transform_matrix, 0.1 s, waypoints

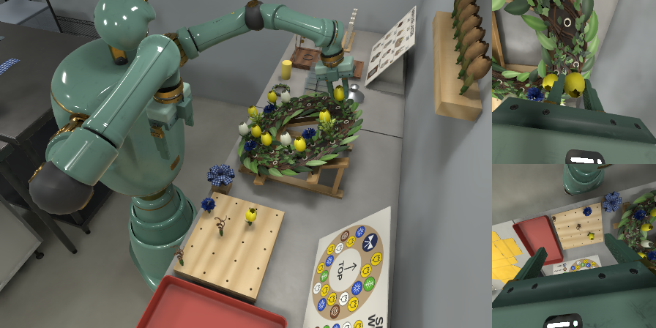R 307 -164 432, 0 0 -100, 0 100 0, 110. L 635 297 312, 34 0 -94, 94 1 34, 33. Base. Camera 661 -641 971, -24 62 -75, 94 34 -1
right matrix: -1.000 0.000 0.000 0.307 0.000 1.000 -0.001 -0.164 0.000 -0.001 -1.000 0.432; gripper: 0.110
left matrix: -0.007 0.940 0.340 0.635 1.000 0.008 -0.003 0.297 -0.006 0.340 -0.940 0.312; gripper: 0.033
base: 0.000 0.000 0.000

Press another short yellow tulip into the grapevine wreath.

right matrix: -1.000 0.000 0.000 0.307 0.000 1.000 0.000 -0.165 0.000 0.000 -1.000 0.431
left matrix: -0.007 0.941 0.339 0.638 1.000 0.009 -0.003 0.296 -0.006 0.339 -0.941 0.304; gripper: 0.027
base: 0.000 0.000 0.001
